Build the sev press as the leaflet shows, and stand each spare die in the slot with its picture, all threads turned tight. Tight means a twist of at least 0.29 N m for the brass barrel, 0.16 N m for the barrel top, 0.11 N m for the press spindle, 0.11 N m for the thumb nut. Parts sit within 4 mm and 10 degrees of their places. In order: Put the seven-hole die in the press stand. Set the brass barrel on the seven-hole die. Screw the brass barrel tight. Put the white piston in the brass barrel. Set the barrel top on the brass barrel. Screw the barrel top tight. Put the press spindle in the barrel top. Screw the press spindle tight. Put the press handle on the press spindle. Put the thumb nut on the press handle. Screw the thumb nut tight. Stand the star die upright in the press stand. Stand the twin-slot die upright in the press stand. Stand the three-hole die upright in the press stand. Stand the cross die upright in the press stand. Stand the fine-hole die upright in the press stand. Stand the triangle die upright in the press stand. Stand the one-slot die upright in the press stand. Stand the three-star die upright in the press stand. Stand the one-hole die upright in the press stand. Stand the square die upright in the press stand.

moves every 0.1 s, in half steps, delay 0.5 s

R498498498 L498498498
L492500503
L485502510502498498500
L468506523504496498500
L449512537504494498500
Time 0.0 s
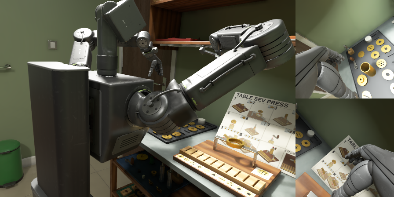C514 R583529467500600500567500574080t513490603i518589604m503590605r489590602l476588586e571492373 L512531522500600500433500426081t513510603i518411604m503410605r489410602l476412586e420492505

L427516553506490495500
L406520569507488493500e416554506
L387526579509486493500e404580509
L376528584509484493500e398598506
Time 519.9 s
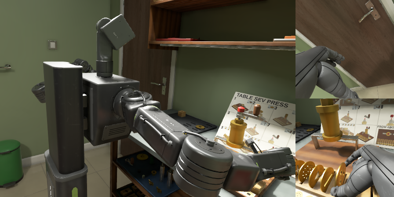C514 R589596409454572553575500566033t513507605i512568605m506538553r491536547l482535542e529552335 L414561600516594530456534417081t513510603i518411604m503410605r489410602l476412586e360563514

hold
hold
hold
Rt500509500i501490499
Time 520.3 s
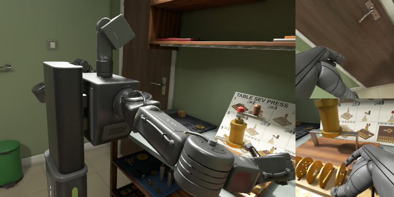C514 R589600409454572553575500566033t513507605i512568605m506538553r491536547l482535542e529552336 L414561600516594530456534417081t513510603i518411604m503410605r489410602l476412586e360563514

Rt500503500i500497500
Rt500499500i500501500
R500498500t500499500i500502500
R500490500t500498500i500502500
R500478500t500498500i500502500
R500458498t500495500i500506500m500500501r500499501l500499501
R500444498t500498500m500499504l501498502
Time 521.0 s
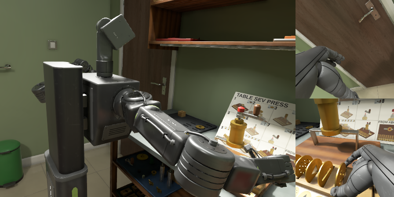C514 R589601409454572553575500566034t513506605i512568605m506538553r491536547l482535542e530552336 L414561600516594530456534417081t513510603i518411604m503410605r489410602l476412586e360563514

R498446500m500498506r500499505l501498504
R498456500m500499506r500499504l500499503
R500474500m500500505l500501504
Rr500499503l500500504
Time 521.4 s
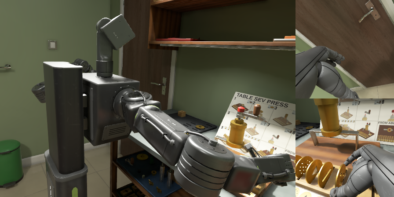C514 R589600409454572553575500566037t512504605i512571605m506538553r491536547l482535542e529552336 L414561600516594530456534417081t513510603i518411604m503410605r489410602l476412586e360563514

Rm500500502
hold
Rr500500502
hold
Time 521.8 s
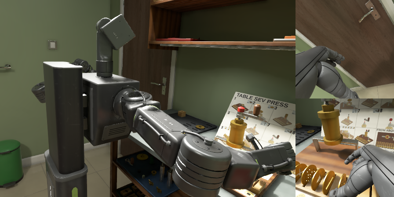C514 R589591409455572553576500566041t513502605i512576605m506536559r491534551l482533546e528551335 L414561600516594530456534417081t513510603i518411604m503410605r489410602l476412586e360563514

hold
hold
hold
hold
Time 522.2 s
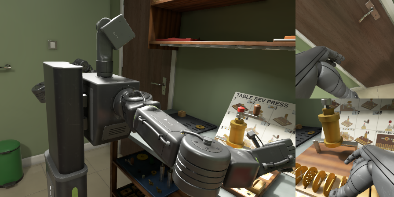C514 R589590409454572553575500566041t513502605i512576605m506536562r491533554l482533550e528551335 L414561600516594530456534417081t513510603i518411604m503410605r489410602l476412586e360563514

hold
hold
hold
R496498500t500499500
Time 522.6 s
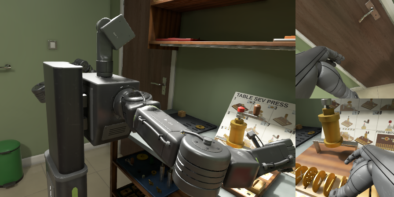C514 R589590409454572553575500566041t513502605i512576605m505536562r491533555l482533550e528551335 L414561600516594530456534417081t513510603i518411604m503410605r489410602l476412586e360563514

R487496507498496498500t500502500i500497500
R473494515495492494500t500507500i500493500m500500498r500501498l501500499
R449488529489484487500t500501500i500499500m499500500r500501500l501500500
R424482546482476478500i500503500m500500501r500500501e477504490
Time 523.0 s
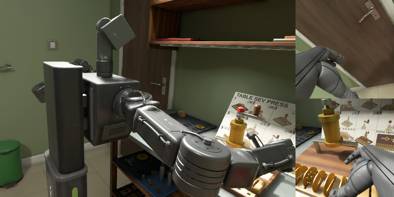C514 R589590409454572553575500566041t513502605i512576605m505536562r491533555l482533550e528551335 L414561600516594530456534417081t513510603i518411604m503410605r489410602l476412586e360563514

R400476564477466470500r500500501
R385472579474460464500t500498500
R384468594472456462500
R390466607474456460500
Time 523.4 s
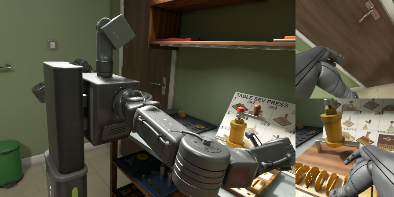C514 R587590410454573551574500567038t513504605i512573605m506536562r491534555l482533550e527551334 L414561600516594530456534417081t513510603i518411604m503410605r489410602l476412586e360563514

R403464622476456456500
R412462633480456456500
R419460638483454453500
R423460642487454453500
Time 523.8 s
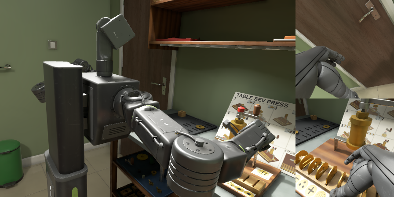C514 R573587419459584535562498578040t512503605i512576605m505536563r492534555l482533550e524550333 L414561600516594530456534417081t513510603i518411604m503410605r489410602l476412586e360563514

R425460642491454453500
R423462642493456452500e622442681
R423464640497456450500e595434698 L498500498
R425468638499456450500e568430702
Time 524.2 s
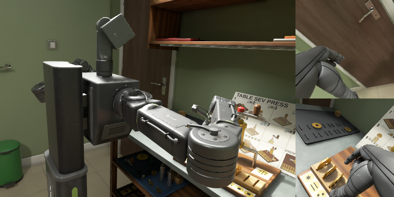C514 R557581437476596512540499592041t512502605i512576605m505536563r492534555l482533550e537546339 L414561600516594530456534417081t513510603i518411604m503410605r489410602l476412586e360563513

R435480637503456449500
R447498634505456451500
R463526632509456451500
R476550631513456452500
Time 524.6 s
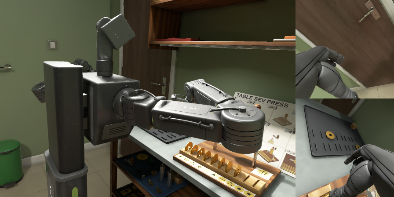C514 R545575460501600502514498599041t512502605i512576605m505536563r492534555l482533550e560540364 L414561600516594530456534417081t513510603i518411604m503410605r489410602l476412586e360563513

R490570628517454452500
R498582623518456454500e492552603
R503590610518460458500e487558590
R503592594515466464500
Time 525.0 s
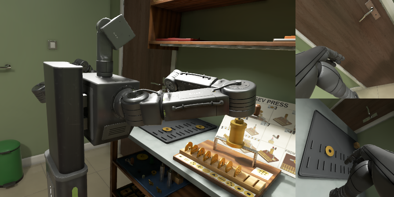C514 R535571484529596505489498599041t512502605i512576605m505536563r492534555l482533550e569530397 L414562601516594530456534417081t513510603i518411604m503410605r489410602l476412586e360563514

R503586570511474473500
R504576544508482481500
R504560522505490489500
R505542508
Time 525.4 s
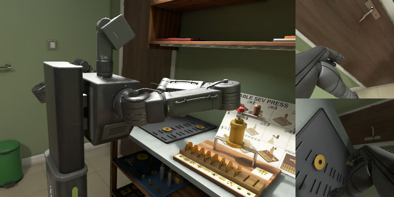C514 R532580506550584522463497593041t512502605i512576605m505536563r492534555l482533550e569534419 L414562601516594530456534417081t513510603i518411604m503410605r489410602l476412586e360563513

R502524500
hold
hold
R502500498
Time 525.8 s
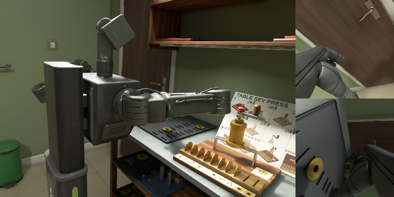C514 R533594520558573536448499586041t512502605i512576605m505536563r492534555l482533550e567544429 L414562601516594530456534417081t513510603i518411604m503410605r489410602l476412586e360563513

hold
hold
hold
hold
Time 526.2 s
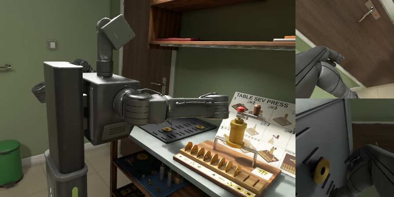C514 R533599522559571538447499584041t512502605i512576605m505536563r492534555l482533550e567548430 L414562600516594530456534417081t513510603i518411604m503410605r489410602l476412586e360563513

R500498496
hold
hold
R500498496
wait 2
R500506496
R500514496
R500528496
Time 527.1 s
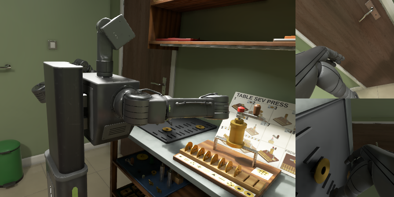C514 R533599522559571538447499585041t512502605i512576605m505536563r492534555l482533550e567548430 L414562600516594530456534417081t513510603i518411604m503410605r489410602l476412586e360563513

R500540498
R500546498
R500544498
R500534496
R498522496
hold
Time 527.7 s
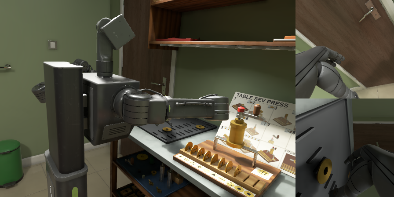C514 R533601521559571538447499585041t512502605i512576605m505536563r492534555l482533550e567550430 L414562600516594530456534417081t513510603i518411604m503410605r489410602l476412586e360563513

hold
hold
hold
Rt500504500i500496500
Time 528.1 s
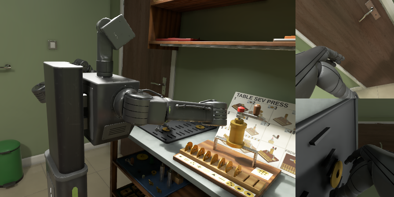C514 R533609521559571538447499585041t512502605i512576605m505536563r492534555l482533550e566556430 L414562600516594530456534417081t513510603i518411604m503410605r489410602l476412586e360563513

hold
Ri500496500
Rt500503500i500496500
Rt500503500i500496500
Ri500496500
Rt500501500i500498500
